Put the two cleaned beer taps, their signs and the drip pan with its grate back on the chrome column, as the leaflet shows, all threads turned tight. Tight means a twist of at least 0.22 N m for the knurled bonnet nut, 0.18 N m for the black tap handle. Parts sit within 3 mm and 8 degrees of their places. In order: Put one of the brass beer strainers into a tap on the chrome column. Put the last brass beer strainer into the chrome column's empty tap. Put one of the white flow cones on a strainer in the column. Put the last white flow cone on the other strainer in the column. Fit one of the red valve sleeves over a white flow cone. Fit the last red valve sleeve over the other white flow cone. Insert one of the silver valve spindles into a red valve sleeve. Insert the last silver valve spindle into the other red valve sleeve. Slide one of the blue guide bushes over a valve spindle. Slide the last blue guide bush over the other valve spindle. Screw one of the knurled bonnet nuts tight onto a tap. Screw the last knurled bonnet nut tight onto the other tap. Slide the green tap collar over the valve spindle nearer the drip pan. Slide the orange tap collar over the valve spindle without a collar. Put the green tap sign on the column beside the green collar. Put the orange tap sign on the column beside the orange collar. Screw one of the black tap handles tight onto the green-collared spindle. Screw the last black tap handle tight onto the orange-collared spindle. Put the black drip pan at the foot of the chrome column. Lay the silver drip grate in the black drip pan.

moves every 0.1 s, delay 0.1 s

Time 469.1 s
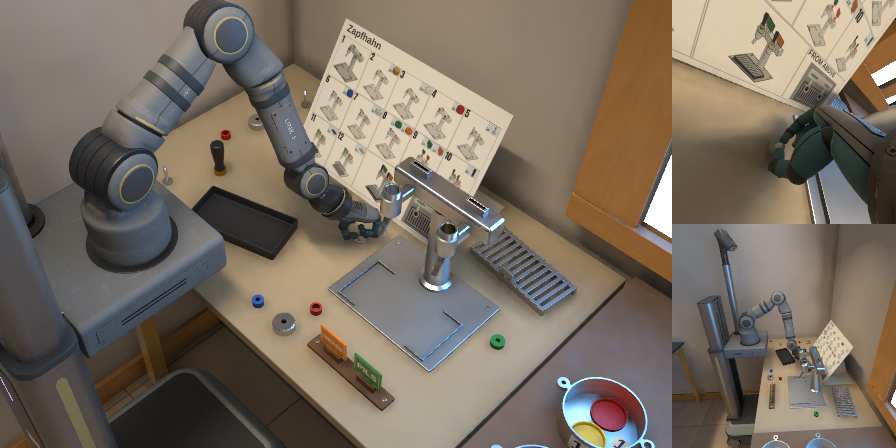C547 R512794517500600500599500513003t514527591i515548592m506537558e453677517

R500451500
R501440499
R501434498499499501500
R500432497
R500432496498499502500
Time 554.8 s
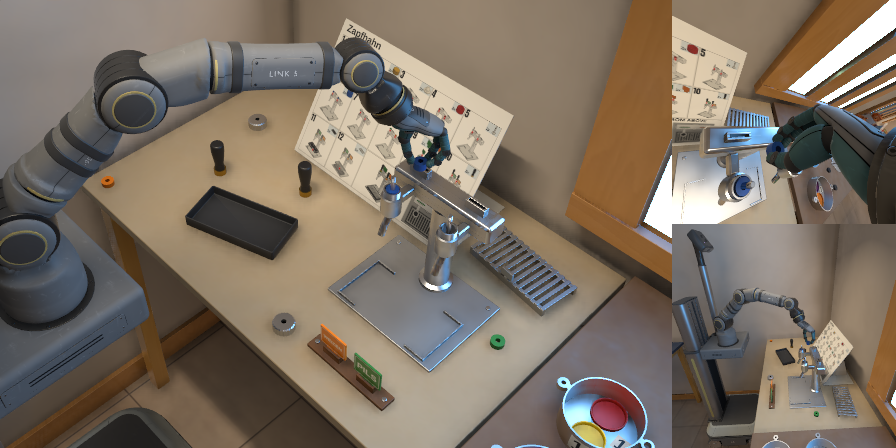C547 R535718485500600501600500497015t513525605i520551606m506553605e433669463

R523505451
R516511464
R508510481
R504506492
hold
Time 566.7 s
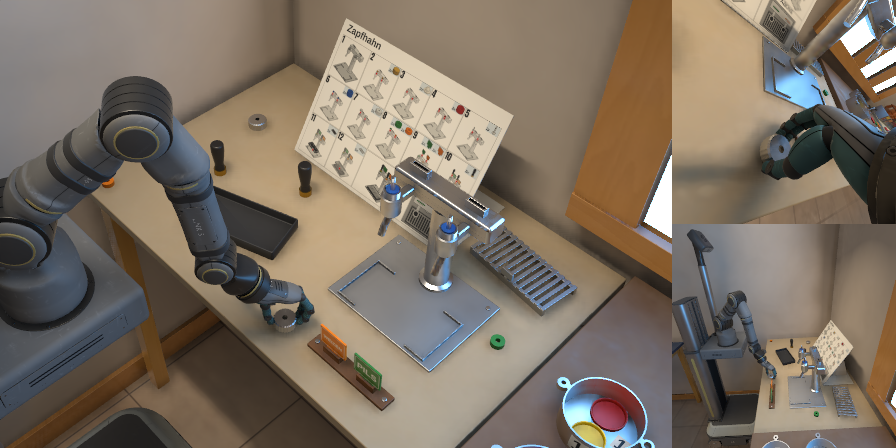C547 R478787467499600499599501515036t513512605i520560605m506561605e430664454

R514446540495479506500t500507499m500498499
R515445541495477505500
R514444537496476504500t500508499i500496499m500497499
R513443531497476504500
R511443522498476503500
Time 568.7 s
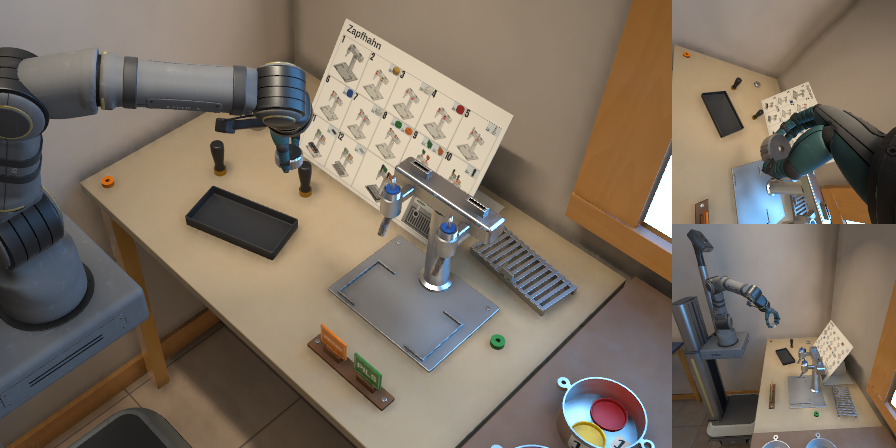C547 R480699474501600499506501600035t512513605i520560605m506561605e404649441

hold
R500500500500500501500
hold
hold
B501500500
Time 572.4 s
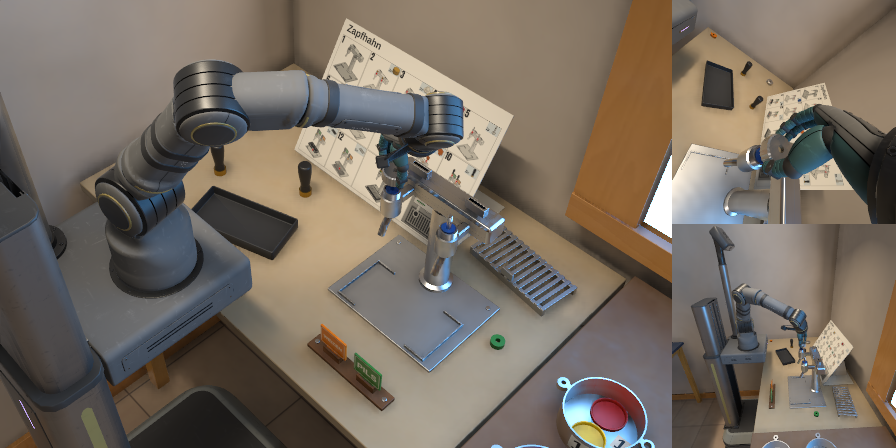C547 R522725490500600500469500595035t513513605i520559605m506561605e460657448

R498502499
R499503499
R500504500
R500505500
R500506500
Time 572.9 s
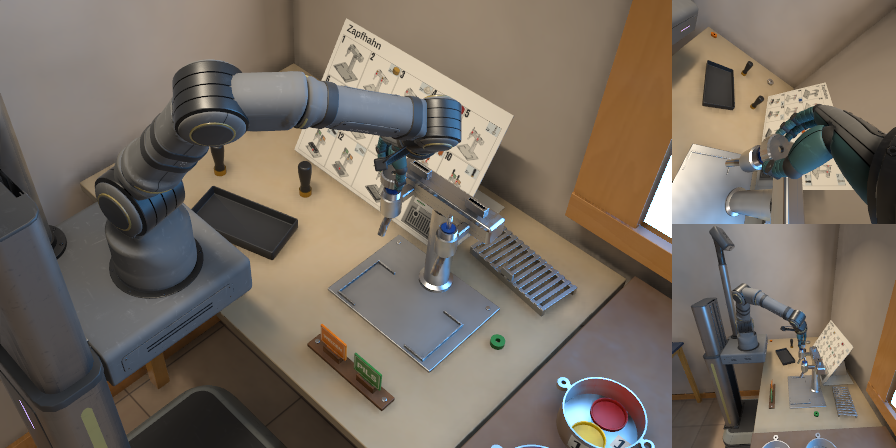C547 R521726490500600500469500595035t513513605i520559605m506561605e460657448

R500505500
R500505500
R500505501
R500506501
R501506500
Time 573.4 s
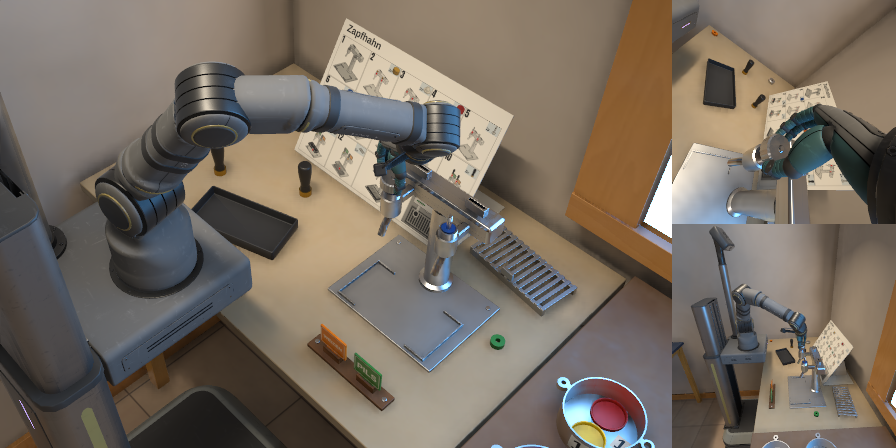C547 R521729490500600500469500595035t513513605i520559605m506561605e460658448

R501506500
R500505500
R500505501
R500505501
R500505500
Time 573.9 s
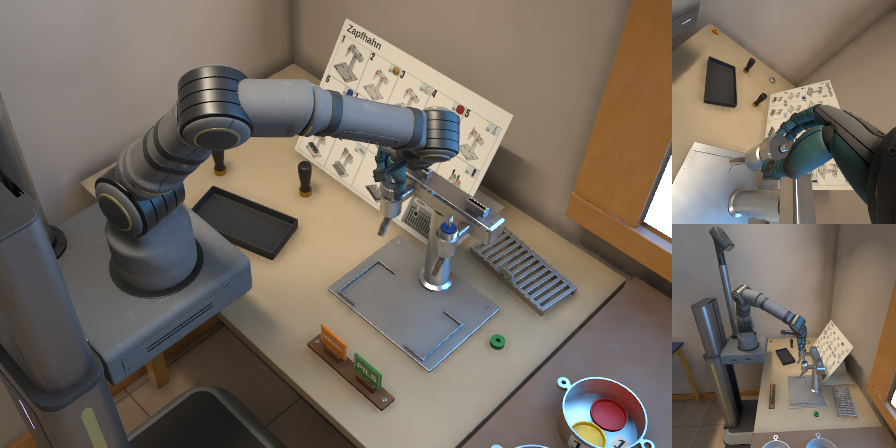C547 R521732489500600500469500595035t513513605i520559605m506561605e461659447

R500503500
hold
R500500500
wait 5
R501500501
R501501501500503500500
R501501501500518500500
R501501501500536500500
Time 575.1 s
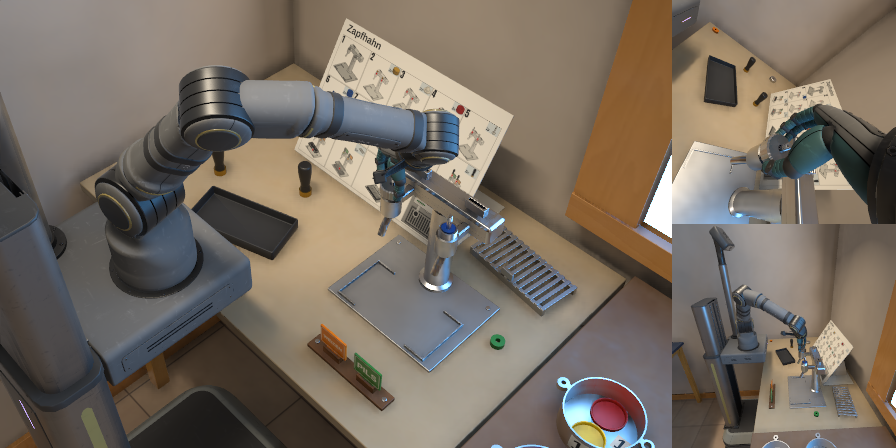C547 R521732490500600500471500596035t513513605i520559605m506560605e460658448

R502500501500550500500
R502500501500555500500
R502500501500556500500
R502501500500556500500
R502501500500556500500
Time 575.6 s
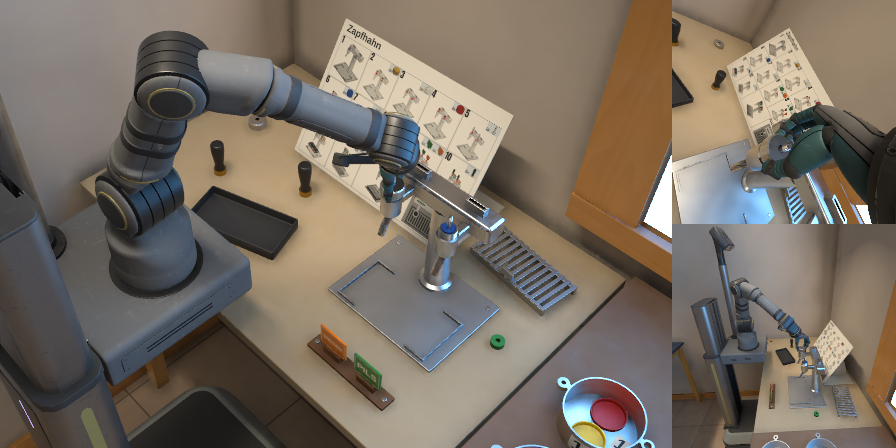C547 R522732490500600500543500590035t512512605i520559605m506560605e443648458

R502501499500555500500
R502500499500552500500t502509499i499498500
R501500499500548500500
R501499500500545499500e480501529
R502499500500544499500
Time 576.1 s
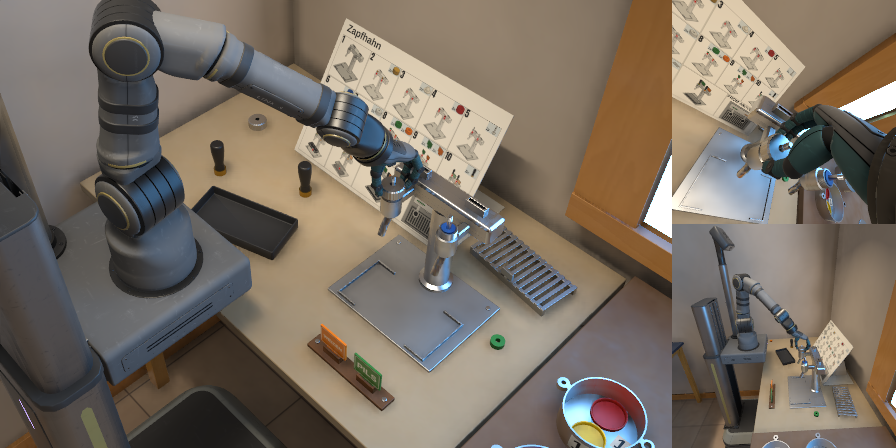C547 R522732489499600500594501534035t513513605i520560605m506561605e431646470

R502499500500546499500
R502500500500549500500
R501501500501553500500e486540591
R501501500501555500500
R501501500501556500500
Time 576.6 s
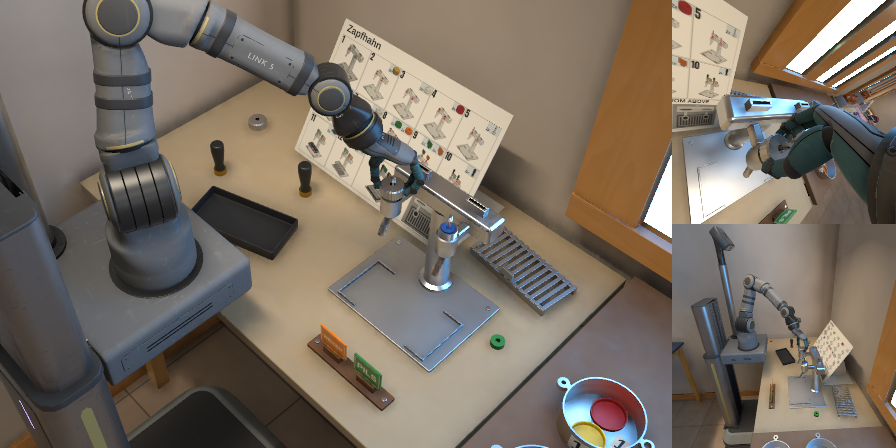C547 R522732489500600500594500465035t513513605i520560605m506561605e424658502

R501500499500556500500
R500500499500556500500
R500500499500556500500
R500500499500556500500
R500500499500556500500
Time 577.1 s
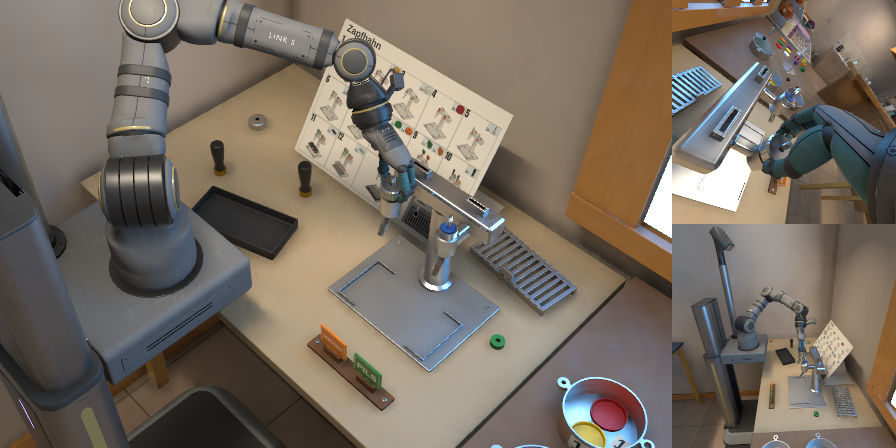C547 R522732488500600500537500407035t513513605i520560605m506561605e434679521

R500500500500556500500
R499500500500556500500
R499500500501553500500t501505500m499497499e547512488
R500500500501537500500t500502500i500499500m500499500
R500500500501519500500t500499500i500501500m500501500
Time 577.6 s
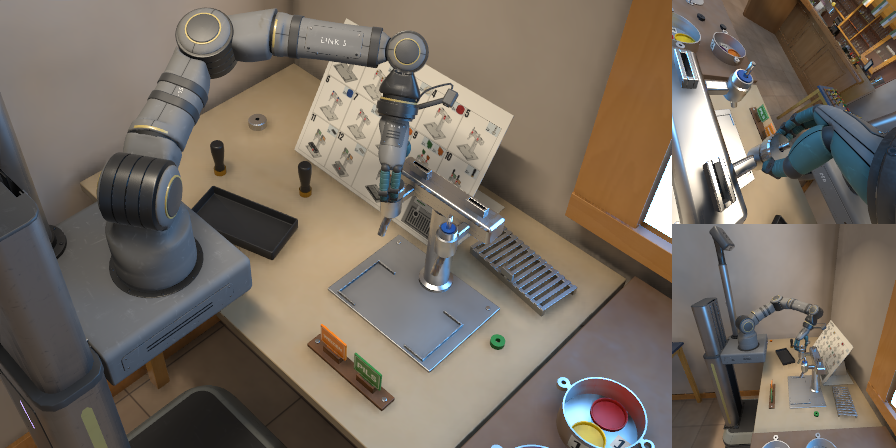C547 R522733488500600499457499410035t513513605i520560605m505561605e453687519

Rt500499500i500502500
Rt500498500i500502500m500502500
R501499500500500500500t500498500i500503500m500503500
Rt500495500i500507500m500507500
R501499500t500494500i500509500m500508500
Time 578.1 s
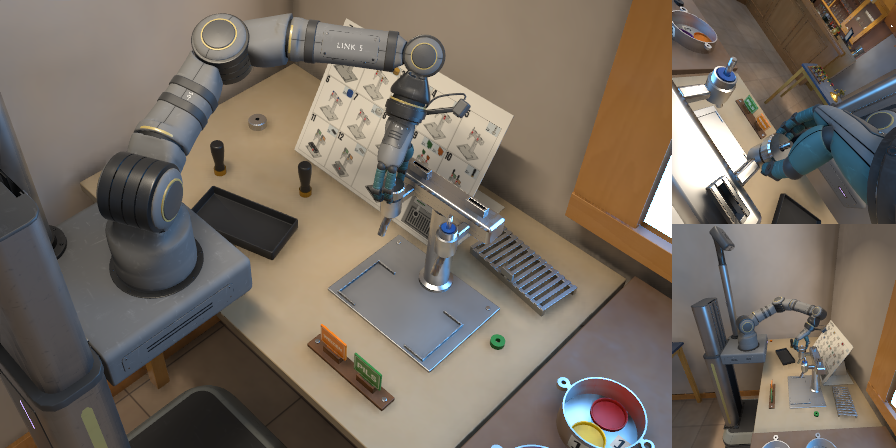C547 R522733488500600499448500414042t512510605i520564606m506565605e455687519

Rt500497500
hold
hold
R500499501
R501499502501497500500
R501499502501480500500
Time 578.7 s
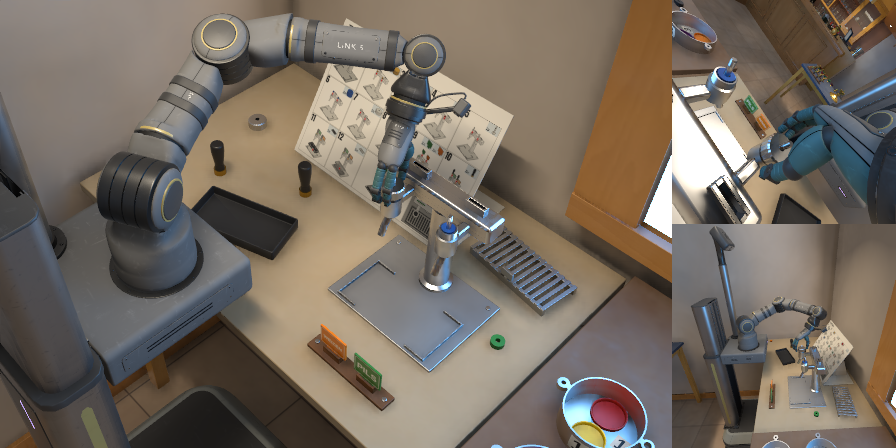C547 R522732489500600500449500414052t512507605i520571606m506571605e455687519

R501499501500460500500
R500499501500444500500
R499499500499439500500
R500499499500438500500e447466492
R500500499499438500500
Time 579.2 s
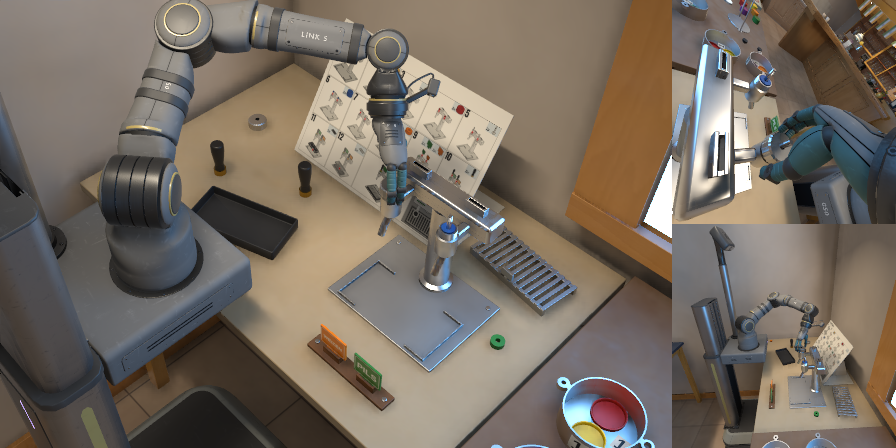C547 R522732489500600500519500402052t512507605i520571606m506571605e436679521

R500500500500438500500
R500500500499439499500
R501500500500439499500
R501499499500439499500
R501499499500440500500
